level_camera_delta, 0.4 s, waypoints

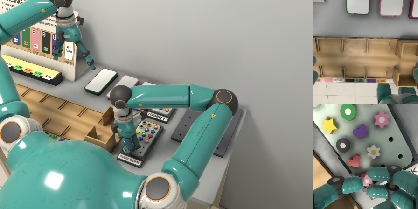R -105 899 733, 1 100 0, 58 0 -82, 4, tips 0 -12 129, 12 10 131, -12 9 130. L -290 682 943, 0 100 0, 90 0 -45, 126, tips 0 75 145, 12 -74 147, -12 -74 147. Base. Camera 928, 0 69 72, 100 0 0

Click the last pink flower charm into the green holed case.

R500503500500500500496t500502499i500496498m500499499 L500500500 B500500500
